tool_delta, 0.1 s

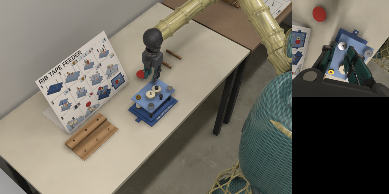R 34 1332 1200, 0 100 0, 85 0 -53, 32. Base. Camera 1486, 0 78 63, 100 0 0

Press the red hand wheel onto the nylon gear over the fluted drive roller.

R528462514500500500500 B500500500
